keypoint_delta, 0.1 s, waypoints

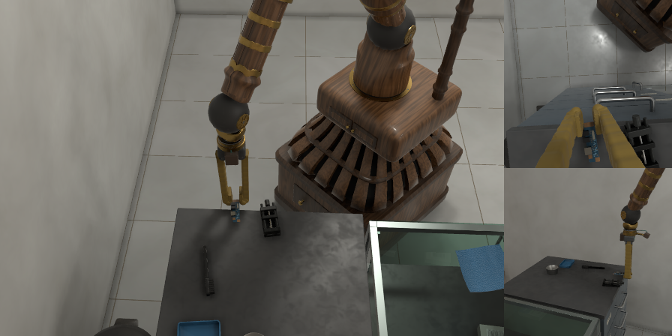R -73 1251 941, 1 100 0, 100 -1 3, 17. Camera 1281, -2 77 64, 100 2 0

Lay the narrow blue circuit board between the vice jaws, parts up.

R509488478507501489491501513
